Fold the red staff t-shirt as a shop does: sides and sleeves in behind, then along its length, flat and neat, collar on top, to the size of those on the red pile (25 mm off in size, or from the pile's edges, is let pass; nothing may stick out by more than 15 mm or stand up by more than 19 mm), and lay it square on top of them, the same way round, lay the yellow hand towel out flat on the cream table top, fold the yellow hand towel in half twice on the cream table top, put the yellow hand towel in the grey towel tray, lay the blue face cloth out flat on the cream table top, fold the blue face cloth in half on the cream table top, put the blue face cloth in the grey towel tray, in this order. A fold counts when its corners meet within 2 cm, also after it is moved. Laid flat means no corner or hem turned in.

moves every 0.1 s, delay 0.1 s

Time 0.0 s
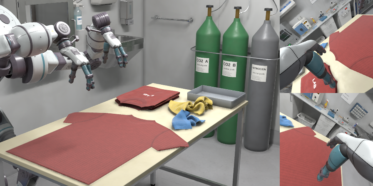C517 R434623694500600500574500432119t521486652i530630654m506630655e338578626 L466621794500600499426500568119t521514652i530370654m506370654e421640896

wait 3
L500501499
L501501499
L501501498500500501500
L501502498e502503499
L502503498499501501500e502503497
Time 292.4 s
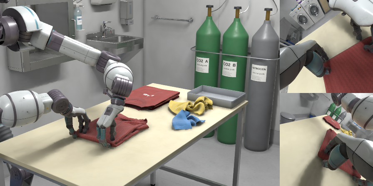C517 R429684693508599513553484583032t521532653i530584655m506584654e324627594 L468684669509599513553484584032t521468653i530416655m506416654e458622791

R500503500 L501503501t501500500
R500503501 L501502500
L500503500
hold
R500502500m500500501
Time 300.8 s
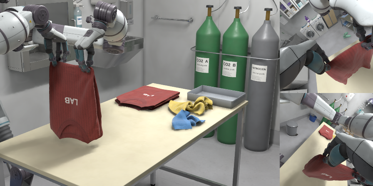C517 R408596690501600501558498582002t521545653i531566654m506569654e330579582 L446596664501600502557497582001t522458654i529435654m506437655e468590782

R488480493 L488481493
R490481494 L489482493499500500500
R491485494 L490484494
R492487495e492488498 L492487495
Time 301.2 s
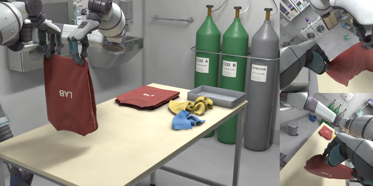C517 R403587687500600500558499581002t521545653i531566654m506569654e326574581 L440587660501600501558499581001t523458654i529435654m506437655e469586777

R493489496499500501500e494489498 L494489496
R496492498 L495492497
R498495499 L497496498
L499499499
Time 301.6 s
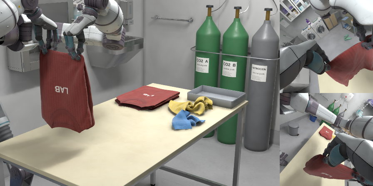C517 R400582686500600500558500581001t521545653i531566654m506569654e324570580 L437582659501600500558499581001t523458654i529435654m506437655e469583774

hold
hold
hold
hold
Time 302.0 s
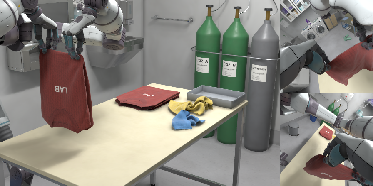C517 R400582685500600500558501581001t521545653i531566654m506569654e324570580 L437582658500600500558499581001t523458654i529435654m506437655e469583773

hold
hold
hold
hold
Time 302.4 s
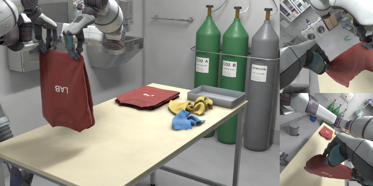C517 R400582685500600500558501581001t521545653i531566654m506569654e324570580 L437582658500600500558499581001t523458654i529435654m506437655e469583773

hold
hold
hold
hold
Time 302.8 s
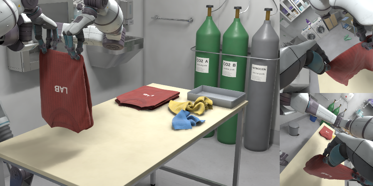C517 R400582685500600500558501581001t521545653i531566654m506569654e324570580 L437582658500600500558499581001t523458654i529435654m506437655e469583773

hold
hold
hold
hold
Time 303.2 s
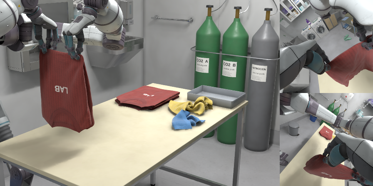C517 R400582685500600500558501581001t521545653i531566654m506569654e324570580 L437582658500600500558499581001t523458654i529435654m506437655e469583773

hold
R498501498 L499501498
R497503496 L497503496
R495506493 L495505493
R493508491 L494507491
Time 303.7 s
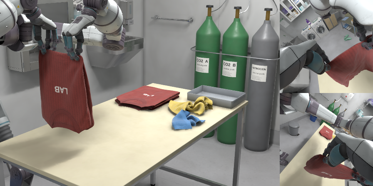C517 R399583684500600499558501581001t521545653i531566654m506569654e322571580 L436583657500600500558499581001t523458654i529435654m506437655e469583772

R492510489 L492509490500501501500
R491511488 L491511489
R490511488 L491511488499500500500
R490511488 L491510488
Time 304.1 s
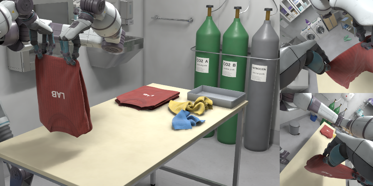C517 R395588679500600500558500581001t521545653i531566654m506569654e313575577 L432588652500600500559500581001t523458654i529435654m506437655e468586768

R491511489 L492510489
R493509490 L493509491e499501494
R495507493501500500500 L495506493
R497504496 L497503496
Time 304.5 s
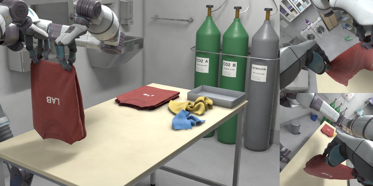C517 R392592675500600500558500581001t521545653i531566654m506569654e307578576 L429591648500600500559500581001t523458654i529435654m506437655e468588765

R499502498 L498502498
R500500499
hold
hold
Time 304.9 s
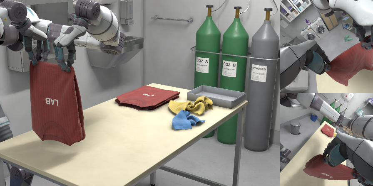C517 R391592674500600501558500581001t521545653i531566654m506569654e305579576 L429592647500600500559500581001t523458654i529435654m506437655e467588764

hold
hold
B500502500
B499505500
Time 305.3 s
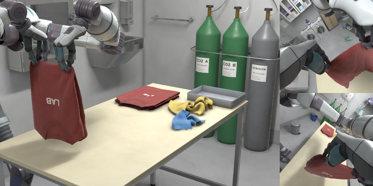C517 R391592674500600501558500581001t521545653i531566654m506569654e305579576 L429592647500600500559500581001t523458654i529435654m506437655e467588764

L501500501 B499507500
B499509500
B498512500
B498515500
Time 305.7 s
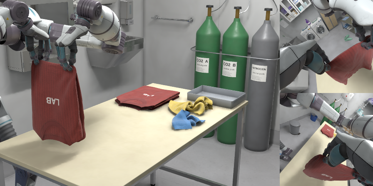C517 R393592677500600501558500581001t521545653i531566654m506569654e306579578 L430592650500600500559500581001t523458654i529435654m506437655e469588767

B498517500
B497518500
B497520500
B497523500
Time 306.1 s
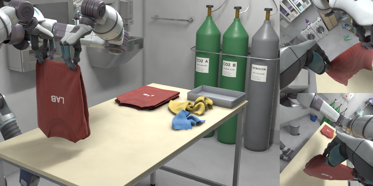C517 R396592684500600501558500581001t521545653i531566654m506569654e310579585 L434592657500600500559500581001t523458654i529435654m506437655e472588773

B497525500
B496527500
B496529500
B496531500
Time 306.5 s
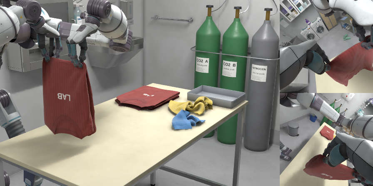C517 R402592694500600501558500581001t521545653i531566654m506569654e315579594 L439592667500600500559500581001t523458654i529435654m506437655e477588783

B495532500
B495533500
B495534500
B495536500
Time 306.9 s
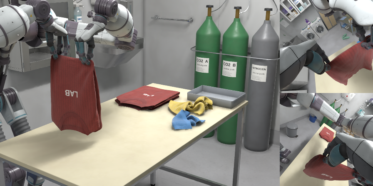C517 R408592706500600501558500581001t521545653i531566654m506569654e321579607 L446592679500600500559500581001t523458654i529435654m506437655e484588795

B495537500
B495538500
B495539500
B495539500
